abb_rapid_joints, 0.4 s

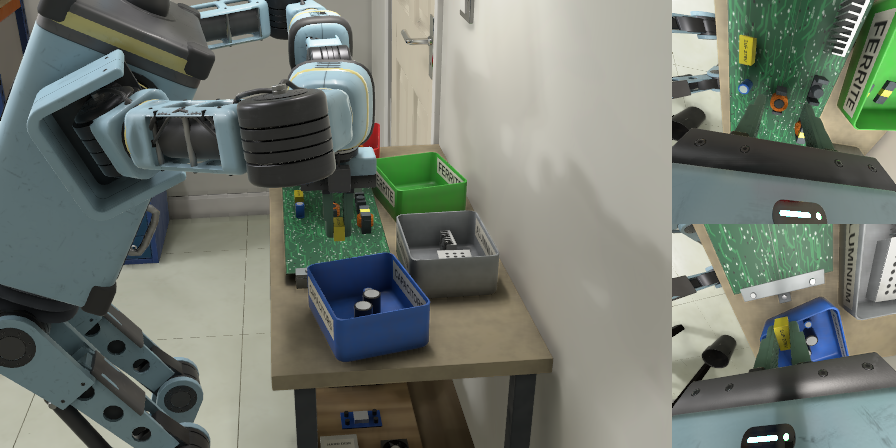R joints 141 59 -112 135 -83 80 -9, 364 -239 99, 0 0 -100, 99 -13 0, 15. L joints 123 17 -97 110 93 -84 -6, 409 16 72, 1 1 -100, 99 -15 0, 48. Torso joints 397. Base. Camera 129 -1362 660, 18 88 -44, 98 -21 -2
T_ROB_R: MoveAbsJ [140.9,58.6,-112.0,135.3,-82.7,80.4,-9.0], vmax, fine, tool0;
T_ROB_R: g_MoveTo 15.4;
T_ROB_L: MoveAbsJ [123.1,17.1,-96.9,110.1,92.9,-83.6,-5.9], vmax, fine, tool0;
T_ROB_L: g_MoveTo 47.8;
Set_torso [397.0];
Set_base [0.0,0.0,0.0];

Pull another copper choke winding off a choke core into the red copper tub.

T_ROB_R: MoveAbsJ [142.0,77.7,-111.6,132.7,-84.8,88.6,-28.7], vmax, fine, tool0;
T_ROB_R: g_MoveTo 0.0;
T_ROB_L: MoveAbsJ [118.3,13.8,-100.1,108.3,87.2,-80.7,-3.7], vmax, fine, tool0;
